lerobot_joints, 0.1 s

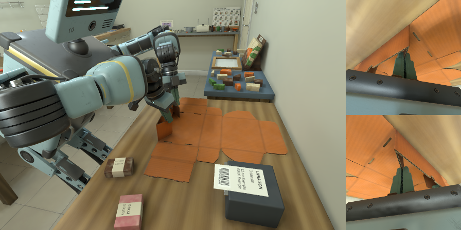R joints 144 35 -100 115 94 -67 24, 499 -69 75, 23 27 -94, -82 56 -4, 2. L joints 144 35 -101 114 95 -67 25, 498 74 67, 21 -25 -95, 81 58 3, 2. Torso joints 285. Base. Camera 660 -635 438, -21 83 -51, 97 22 -5
{"right_j1.pos": 143.7, "right_j2.pos": 35.1, "right_j3.pos": -100.0, "right_j4.pos": 114.7, "right_j5.pos": 94.5, "right_j6.pos": -66.6, "right_j7.pos": 24.1, "right_grip.pos": 2, "left_j1.pos": 143.5, "left_j2.pos": 34.9, "left_j3.pos": -100.8, "left_j4.pos": 114.5, "left_j5.pos": 94.8, "left_j6.pos": -67.2, "left_j7.pos": 25.1, "left_grip.pos": 2, "t1.pos": 285.4, "forward.pos": 0.0, "left.pos": 0.0, "turn_left.pos": 0.0}

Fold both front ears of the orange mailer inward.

{"right_j1.pos": 140.9, "right_j2.pos": 35.7, "right_j3.pos": -98.3, "right_j4.pos": 114.3, "right_j5.pos": 97.6, "right_j6.pos": -66.3, "right_j7.pos": 9.2, "right_grip.pos": 0, "left_j1.pos": 141.3, "left_j2.pos": 35.3, "left_j3.pos": -98.6, "left_j4.pos": 114.4, "left_j5.pos": 97.4, "left_j6.pos": -66.6, "left_j7.pos": 11.1, "left_grip.pos": 0, "t1.pos": 285.0, "forward.pos": 0.1, "left.pos": 0.2, "turn_left.pos": 0.0}
